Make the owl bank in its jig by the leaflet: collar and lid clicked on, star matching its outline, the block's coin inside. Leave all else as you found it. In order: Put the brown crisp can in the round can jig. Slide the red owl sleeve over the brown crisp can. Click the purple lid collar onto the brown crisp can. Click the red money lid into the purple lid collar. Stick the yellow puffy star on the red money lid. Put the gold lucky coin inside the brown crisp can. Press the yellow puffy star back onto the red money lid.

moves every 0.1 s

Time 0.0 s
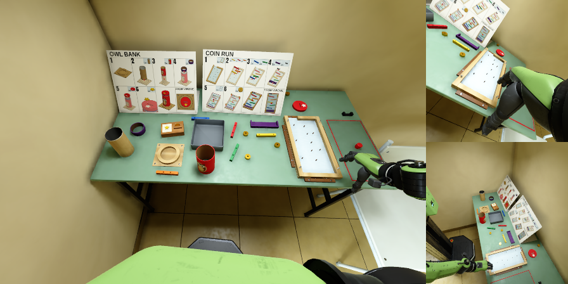C556 R621649319500600500508500600096t515488623i521606624m504606625r487607622e626542251

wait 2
Ri501500500r500489501
Ri502500500m501500500r500458494
Ri502500500m502500500r502437467
Rm502500500r503450448
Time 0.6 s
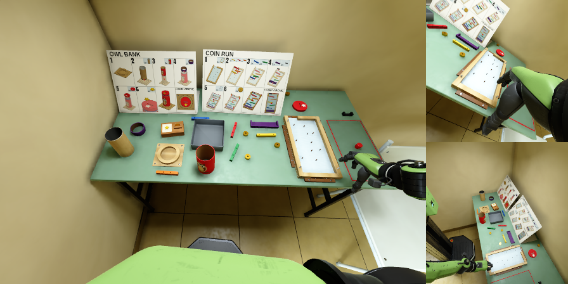C556 R621649319500600500509500600096t515488623i523605624m505606625r487576620e626542251

Rr502479458
Rr501496480
Rr500499493
Rr500500495
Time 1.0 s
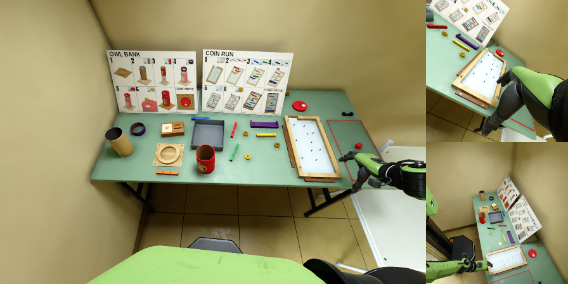C556 R621648319500600500509500600096t515488623i523606624m506606625r490539570e626542251

Rr500501496 B500500503
B499500511
B499500522
R499499501 B499500533
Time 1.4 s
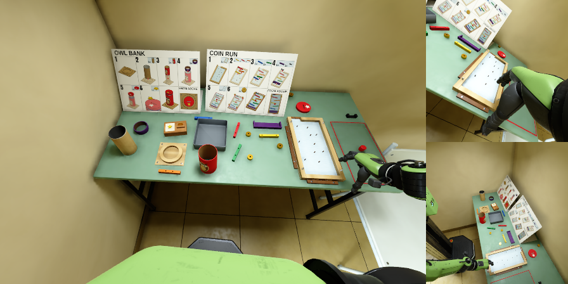C555 R621649319500600500509500600096t515488623i523606624m506606625r490540566e626542251

B498500543
B497500552
B497500560
R499499500 B497500566
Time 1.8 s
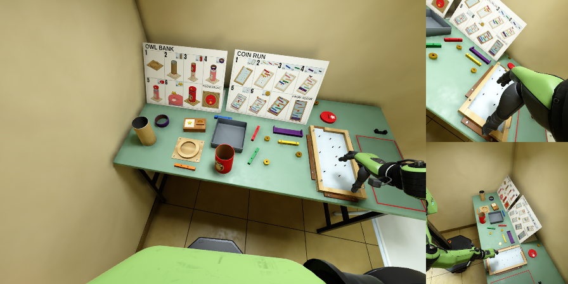C555 R621648319500600500508500600096t515488623i523606624m506606625r490540566e626542251

B497500571
B496500576
R499500500 B496500579
B496500580
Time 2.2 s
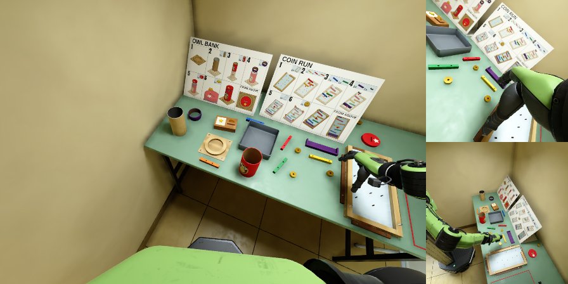C556 R621648319500600500508500600096t515488623i523606624m506606625r490540566e626542251

B496500579
B496500577
B497500574
B497500569
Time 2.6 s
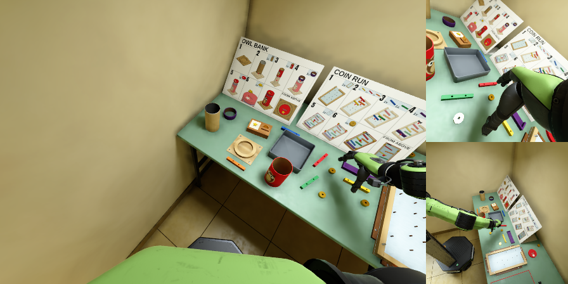C556 R621648319500600500508500600096t515488623i523606624m506606625r490540566e626542252

B497500563
B497500555
B498500546
B498500536
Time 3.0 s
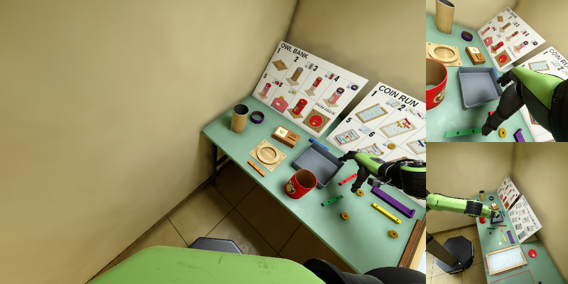C556 R621648319500600500509500600096t515488623i523606624m506606625r490540566e626542253

R501500499 B499500526
B499500515
R501500499
hold
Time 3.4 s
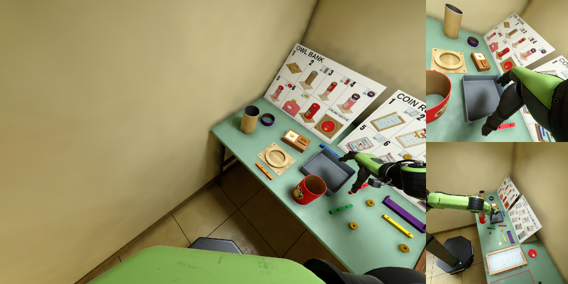C556 R621648319500600500508500600096t515488623i523606624m506606625r490540566e627542251

hold
hold
hold
R500496502503501498500
